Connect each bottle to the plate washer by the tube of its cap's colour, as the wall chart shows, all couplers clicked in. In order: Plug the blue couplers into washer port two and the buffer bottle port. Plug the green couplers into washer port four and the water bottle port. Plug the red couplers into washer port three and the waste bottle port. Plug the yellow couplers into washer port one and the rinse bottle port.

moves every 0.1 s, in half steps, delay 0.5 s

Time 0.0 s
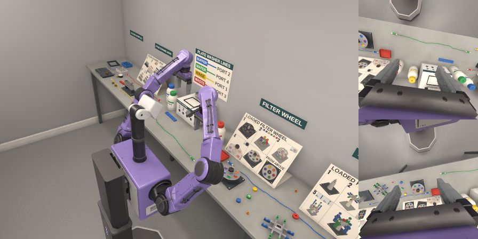C535 R539682478500600500444499583094e537667404 L517679588500600500444500583094e460669546

hold
R500496500 L500496500
R500486500e500486500 L500486500e500486500
R500470500e500470500 L500470500e500468500
R500452500e498452500 L500450500e502454500
R498436500e494440502 L500434500e508446494
R498428498e492434504 L500428500e510440492
R500428500e494434502 L500428500e508438492
R500432500e496434502 L500430500e504436494
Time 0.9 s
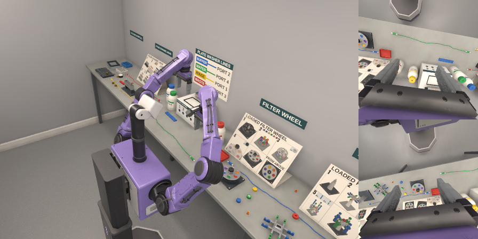C535 R540680478500600500444499583094e537666404 L517677588500600500444500583094e460667546

R500434500e498436500 L500432500e502436498
R500436500e498436500 L500434500e500436500
R500438500e502438500 L500436500e498438502
R500436500e500438500 L500436500e498438502
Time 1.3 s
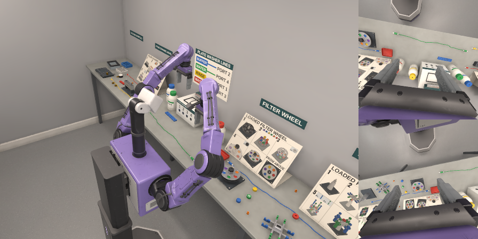C535 R539671478500600500444500583094e536658405 L517668588501600500444500583094e461661546

R500438500e502438500 L500436500e498438504
R500444500e508442498 L502442500e494438510
R500458500e510452496 L500456500e488444510
R500474500e508470496 L500474500e490464508
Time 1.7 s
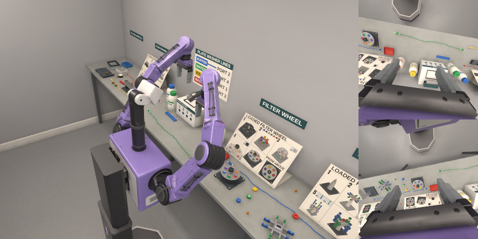C535 R539660478500600500444499583094e535646405 L517657588501600500444500583094e461648545

R500488500e504486498
hold
hold
hold
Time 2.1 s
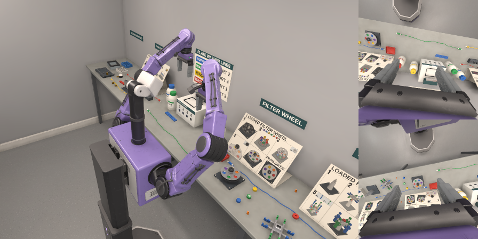C535 R539651478500600501444499583094e536637404 L517648588500600500444500583094e460639546

hold
L500500500
L502502498498500498500
L508506494494500496500
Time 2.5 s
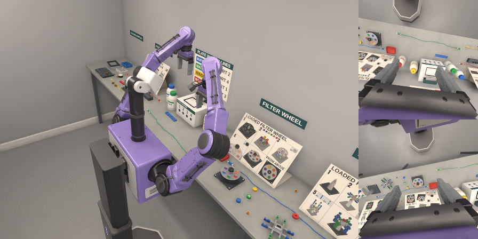C535 R539649478500600500444499583094e537635404 L517647588500600500444500583094e459636546

L514510486488502494500
L523514481482502489500
L529520473476504487500
L537522465471504483500
L543524457465504479500
L550522452459504475500
L558518446455504471500
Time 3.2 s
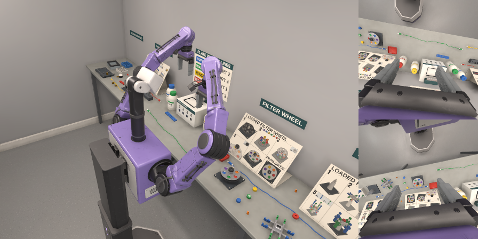C535 R539649478500600500444499583094e537635404 L518648587502600496444504583094e459637547

L562510440451502466500
L568504436447500464500
L572494434443498460500
L574486434439496458500e473512535
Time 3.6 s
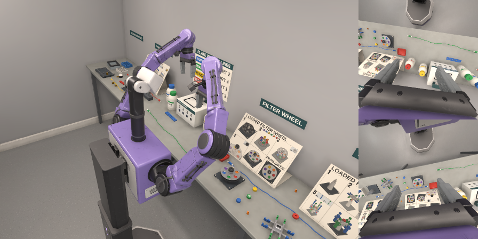C535 R539649478500600500444499583094e537635404 L524651581511598481447522582094e458637549

L576476438437492456500e469516539
L576468446435488454500e465518543
L575460458435482454500e463520543
L573456470435478454500e461524545
